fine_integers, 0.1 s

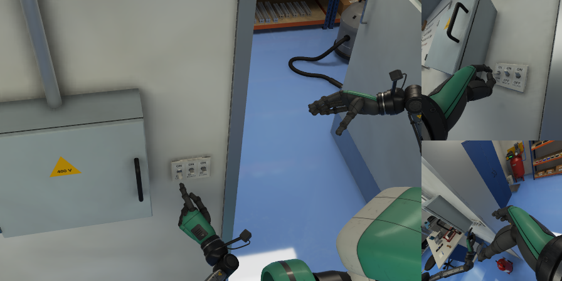R 455 -25 1420, -25 86 -44, 97 25 -7, 96, tips 15 -12 123, 21 106 124, 4 106 125, -13 107 122, -28 104 102. L 472 323 1140, 98 -7 -19, -18 -70 -69, 0, tips 33 -78 95, 29 -110 121, 5 -40 64, -10 -38 59, -22 -38 55. Camera -412 483 2251, 70 -16 -69, -20 -98 3
45492,-2528,141990,-13310,-16350,-7448,9600,1492,-1201,12307,2112,10563,12425,393,10631,12533,-1256,10666,12163,-2815,10435,10224,47223,32271,113957,-19432,8767,-16482,0,3308,-7803,9465,2885,-10997,12105,546,-4024,6435,-971,-3757,5861,-2214,-3762,5458

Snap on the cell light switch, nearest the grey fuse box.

45531,-2526,141952,-13306,-16345,-7450,9600,1492,-1200,12307,2113,10562,12425,393,10631,12533,-1256,10666,12164,-2815,10434,10224,46959,31819,111224,-19568,9198,-16281,0,3324,-7785,9521,2908,-11044,12107,543,-4025,6425,-990,-3811,5881,-2199,-3772,5460
